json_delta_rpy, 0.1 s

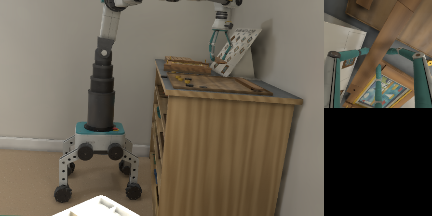R 565 -363 893, 0 0 -100, -97 24 0, 47, tips 0 -31 200, 24 16 199, -25 16 199. Base. Camera -105 -1951 1016, 24 94 -23, 97 -22 8

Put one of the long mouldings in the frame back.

{"arm": {"position": {"x": 1.9, "y": 23.9, "z": -0.3}, "rotation": {"roll": 0.0, "pitch": 0.0, "yaw": -0.4}, "grip": 0.19}}
